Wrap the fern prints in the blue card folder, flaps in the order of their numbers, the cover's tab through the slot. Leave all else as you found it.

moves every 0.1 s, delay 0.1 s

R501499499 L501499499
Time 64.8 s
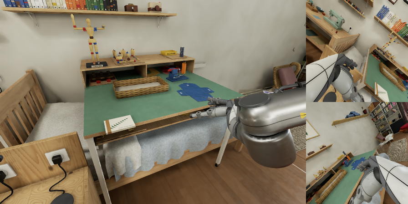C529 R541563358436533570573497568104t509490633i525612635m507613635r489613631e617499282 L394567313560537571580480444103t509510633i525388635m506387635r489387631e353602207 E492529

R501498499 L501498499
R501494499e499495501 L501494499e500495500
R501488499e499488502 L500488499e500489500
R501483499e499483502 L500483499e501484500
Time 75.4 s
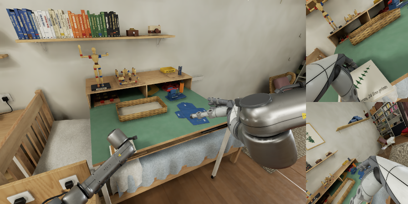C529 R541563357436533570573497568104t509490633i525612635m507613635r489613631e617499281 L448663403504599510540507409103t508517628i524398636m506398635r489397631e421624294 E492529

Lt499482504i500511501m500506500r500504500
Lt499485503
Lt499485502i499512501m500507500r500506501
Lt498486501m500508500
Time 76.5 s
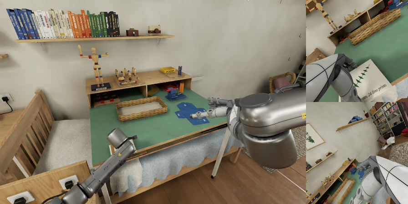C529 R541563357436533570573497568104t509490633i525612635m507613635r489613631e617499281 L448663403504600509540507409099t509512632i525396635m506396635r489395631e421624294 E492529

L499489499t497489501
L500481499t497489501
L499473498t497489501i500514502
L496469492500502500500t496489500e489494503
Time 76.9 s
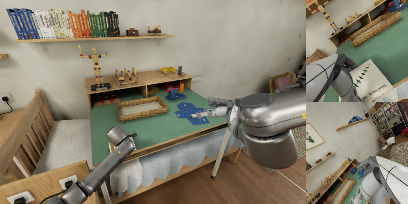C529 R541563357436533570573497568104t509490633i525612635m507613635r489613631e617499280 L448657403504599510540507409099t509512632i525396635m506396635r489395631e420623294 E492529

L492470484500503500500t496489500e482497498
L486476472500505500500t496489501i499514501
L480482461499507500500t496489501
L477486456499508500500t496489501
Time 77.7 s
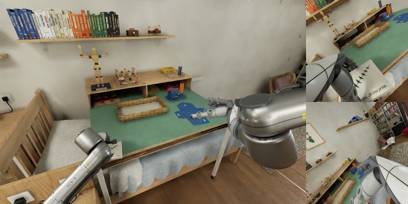C529 R541563357436533570573497568104t509490633i525612635m507613635r489613631e617499281 L435640376506599509524508403099t509513631i525397636m507396635r489396632e399629278 E492529

L479489458499508500500t496489501
L487492474499505500500t495489501
Lt495489501
L500500499t495489501
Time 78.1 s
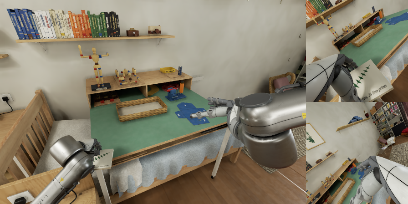C529 R541563357436533570573497568104t509490633i525612635m507613635r489613631e618499281 L428636362506599509515508401099t508513631i525397636m507396635r489396632e388630267 E492529

Lt495489501
Lt495489501
Lt495489501
Lt495489501
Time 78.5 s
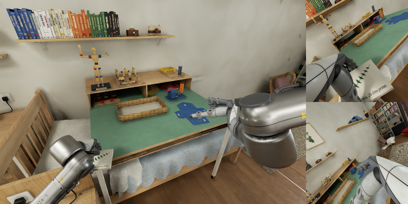C529 R541563357436533570573497568104t509490633i525612635m507613635r489613631e617499281 L428637362506599508515507401099t508513631i525397636m507396635r489396632e387630266 E492529

L500499498t496489501
Lt496489501
Lt496489501
Lt496489501
Lt496489501
Lt496489501i500513501 B501499500
Lt496489501 B503495501
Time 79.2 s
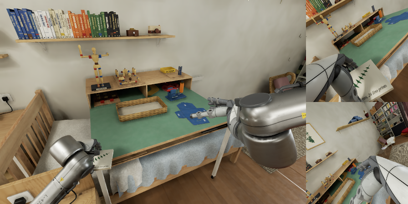C529 R541563357436533570573497568104t509490633i525612635m507613635r489613631e617499281 L428637362506599508515507401099t508513631i525397636m507396635r489396632e387630266 E492529

Lt496489501 B507490501
Lt496489501 B511485502
Lt496489501 B515481502
Lt496489501 B519476503
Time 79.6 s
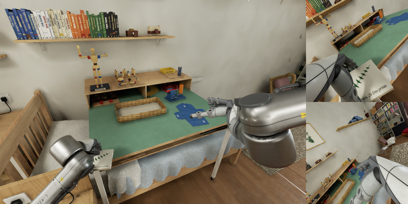C529 R541563358437533570573497568104t509490633i525612635m507613635r489613631e617499281 L428637362506599508515507401099t508513631i525398636m507397635r489396632e387630266 E492529

Lt496489501 B522471503
Lt496489501i499513501 B525466504
Lt496489501 B528462504
Lt496489501 B531459505
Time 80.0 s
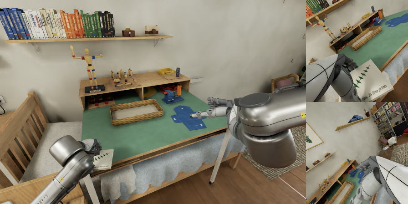C529 R541563358437533570573497568104t509490633i525612635m507613635r489613631e616499279 L428637362506599508515507401099t508513631i525398636m507397635r489396632e386630265 E492529

Lt496488501m500507501 B534456505
Lt496488501 B537452505
Lt496488501 B538449506
Lt496488501 B540447506
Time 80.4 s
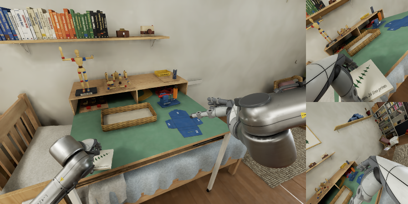C529 R541563358437533570573497568104t509490633i525612635m507613635r489613631e615499278 L428637362506599508515507401099t508513631i525397636m507396636r489396632e386630264 E492529

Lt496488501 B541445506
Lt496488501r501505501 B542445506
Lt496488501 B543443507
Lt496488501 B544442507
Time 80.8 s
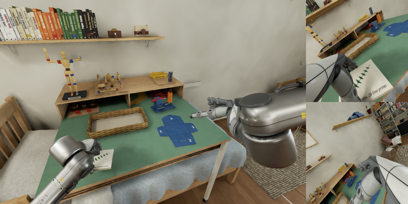C529 R541563357436533570573497568104t509490633i525612635m507613635r489613631e614499278 L428637362506599508515507401099t508513631i525397636m507396636r489396632e385630264 E492529

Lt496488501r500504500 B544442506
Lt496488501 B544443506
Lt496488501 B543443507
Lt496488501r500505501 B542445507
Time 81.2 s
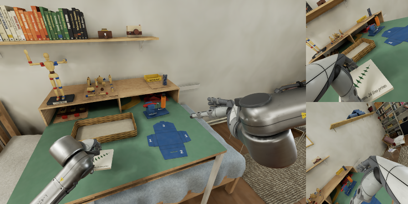C529 R541563357436533570573497568104t509490633i525612635m507613635r489613631e614499278 L428637362506599508515507401099t509513631i525397636m507396636r489396632e385630264 E492529

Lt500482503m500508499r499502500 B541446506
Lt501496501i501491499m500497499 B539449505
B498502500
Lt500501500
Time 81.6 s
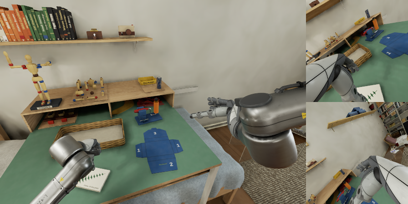C529 R541564357436533570573498568104t509490633i525612635m507613635r489613631e614499278 L427637361506600508515507401078t511498634i525405636m507402635r489399632e385630264 E492529

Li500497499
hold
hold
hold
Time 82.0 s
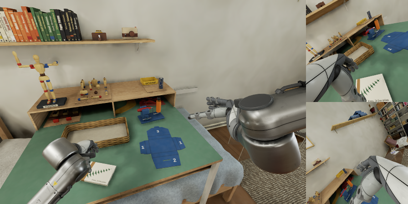C528 R540559356437532570573494568104t509490633i525612635m506613635r489613631e621497287 L428635362508599510515509402082t511498634i525399635m507399635r489399632e391631270 E492529

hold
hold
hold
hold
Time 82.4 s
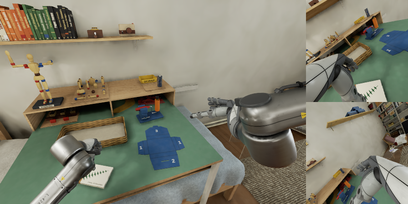C529 R540564357436533570573498568104t509490633i525612635m506613635r489613631e614499278 L427637361505600507515506401082t511498634i525399635m507399635r489399632e385630264 E492529

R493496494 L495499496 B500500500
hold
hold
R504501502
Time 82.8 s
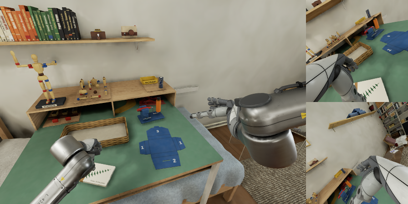C529 R541563358437533570573497568104t509490633i525612635m506613635r489613631e618499282 L429637363506599508515507401082t511498634i525399635m507399635r489399632e389630268 E492529

hold
Lt500501500i500499500m500499500r500499500
L497504497500503500500t499505500i500496500m500495500r500496500
L496512499499506500500t499508500i500492500m500492500r500492500
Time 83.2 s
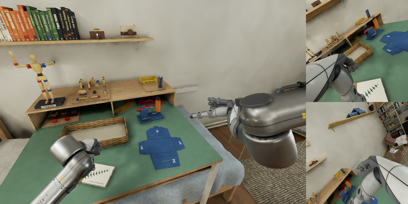C529 R541563357436533570573497568104t509490633i525612635m506613635r489613631e617499281 L428637362506599508514507401084t510499634i525399635m507399635r489398632e388630267 E492529

L496517499499508500500t498510499i500493501m500490500r500490500
L495517498499509500500t499510497i500490498m500489498r500489498
L495516497499509500500t499510496i500490496m500489497r500489496
L495516497499509500500t499510494i500489494m500490495r500490495
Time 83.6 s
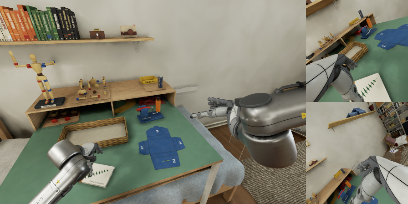C529 R541563358436533570573497568104t509490633i525612635m506613635r489613631e617499281 L426644362507600505502505400103t509510633i525388635m507386634r488386631e384630263 E492529

L496516498500509500500t499507496
L496517498500508499500
L495517498499508499500
L495516498499509500500
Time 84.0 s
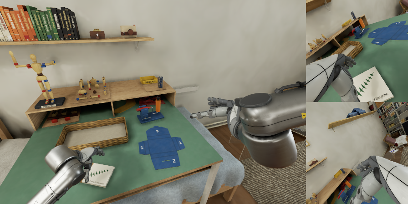C529 R541563358436533570573497568104t509490633i525612635m506613635r489613631e617499281 L425652361508600503489504401103t508519628i525379629m507378630r488378627e381629259 E492529

L497511498499506500500
L499504499500502500500
hold
hold
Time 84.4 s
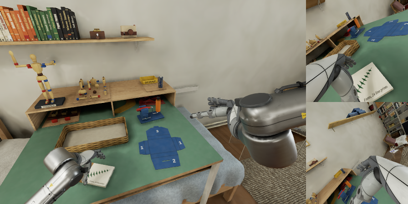C529 R541563358436533570573497568104t509490633i525612635m506613635r489613631e617499281 L424656361507600502481503402103t508519628i525378629m507378630r488378626e379628258 E492529

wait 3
L500499500
hold
hold
L503510497t500499500m500501500r500502501
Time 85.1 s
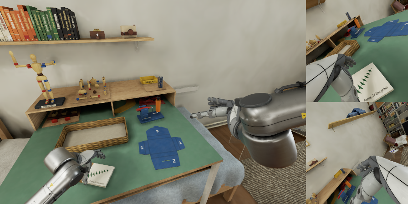C529 R541563358436533570573497568104t509490633i525612635m506613635r489613631e617499281 L424656361507600502482503402103t508519628i525378629m507378630r488378626e379628258 E492529

L505518496t500496503i500503503m500504503r500505503
L504514498t501492505i500507505m500508505r500509505
L502506500t501490505i500510505m500510504r500510504
L500503500t502489503i500512503m500511502r500511502
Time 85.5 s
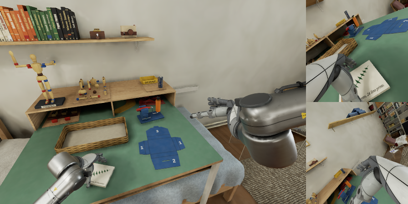C529 R541563358436533570573497568104t509490633i525612635m506613635r489613631e617499281 L425661360507600502481503402103t508516631i525380632m507382633r488382629e381630256 E492529

Lt502489502i500511502m500511501r500511500
Lt500502500m500506501r500505500
L500500499t499498501i500502501m500501501r500501500
Lt500487503i499505502m500501501r500502501
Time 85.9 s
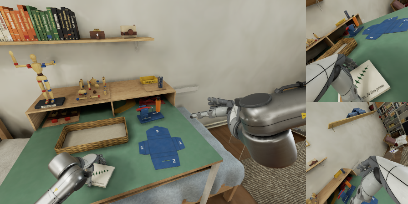C529 R541563358436533570573497568104t509490633i525612635m506613635r489613631e617499281 L425662361507600502482503402102t509512632i525393635m507393635r489393631e381631256 E492529

Lt501476504i499508502m500503500
Lt500477504i499509502m500505500
Lt500477504i499513501m500508500
Lt500478504
Lt500477504
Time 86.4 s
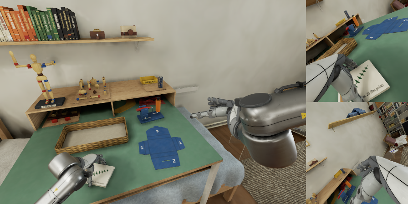C529 R541563358436533570573497568104t509490633i525612635m506613635r489613631e617499281 L425662361507600502482503402100t509509633i525393636m507392635r489392631e381631256 E492529

Lt500477504
L499500499t500477504
L499499499t500477504
Lt500477504i500512502
L500498499t500477504
Lt500477504
L500497499t500477504
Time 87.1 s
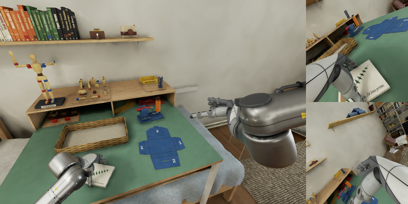C529 R541563358436533570573497568104t509490633i525612635m506613635r489613631e617499281 L425662361507600501482503402100t509509633i525393635m507392635r489392631e381630256 E492529

L500494499t500477504
L500489499t500477504
L500480499t500477504
L500471499t500477504m499507500
